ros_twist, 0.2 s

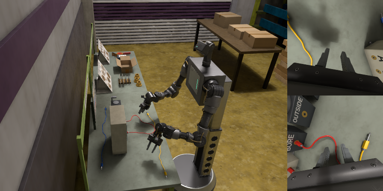R 536 -204 84, 38 -14 -92, -76 -62 -21, 36. L 538 306 86, 42 23 -88, 78 -59 21, 36. Base. Camera 826 1585 1429, -14 -83 -54, -99 16 2

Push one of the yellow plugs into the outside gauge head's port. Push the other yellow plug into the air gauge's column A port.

right_twist: {linear: {x: -0.127, y: -0.064, z: -0.025}, angular: {x: 0.14, y: -0.08, z: -0.82}}
right_gripper: {position: 0.036}
left_twist: {linear: {x: -0.118, y: 0.248, z: -0.016}, angular: {x: -0.09, y: -0.09, z: 0.86}}
left_gripper: {position: 0.036}
cmd_vel: {linear: {x: 0.000, y: 0.000}, angular: {z: 0.00}}
